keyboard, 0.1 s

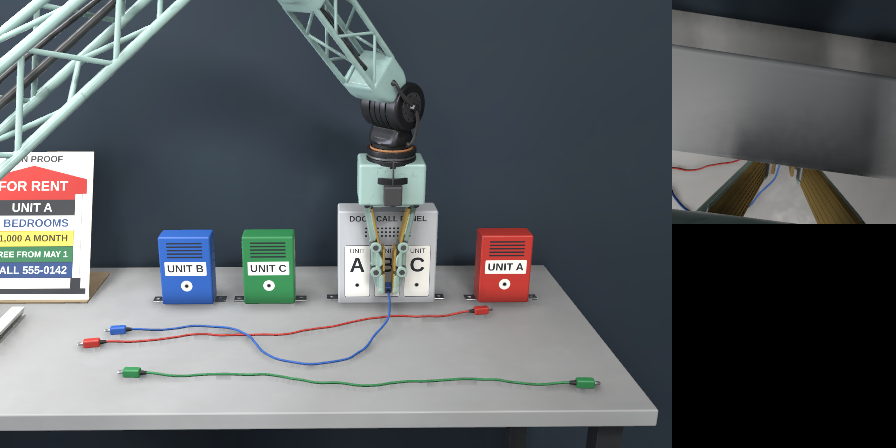R 98 524 1302, 0 100 5, 100 0 1, 13. Base. Camera 584, 0 30 95, 100 0 0

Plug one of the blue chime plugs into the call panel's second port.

> s1 x12
